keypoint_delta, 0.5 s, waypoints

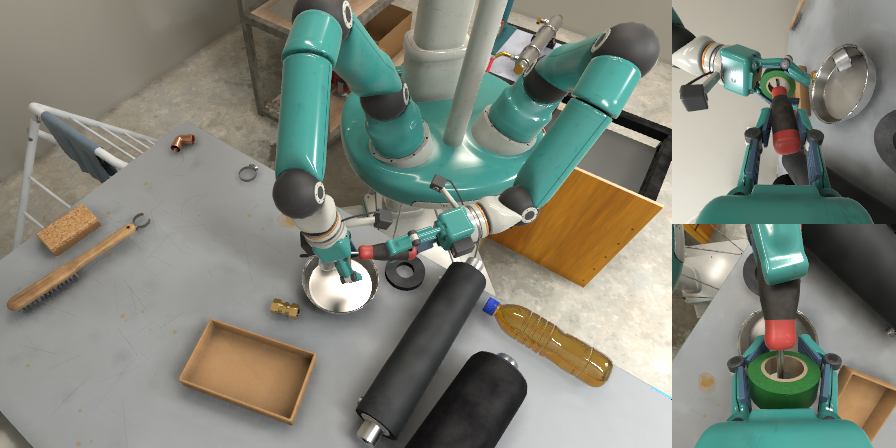R 30 705 403, 36 93 4, 9 0 -100, 54. L 105 668 413, -94 17 -29, 10 97 23, 31. Camera 814, 0 82 57, 100 0 0

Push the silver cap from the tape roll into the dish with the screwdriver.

R506514501500500489498500509 L500500500497470493503528507
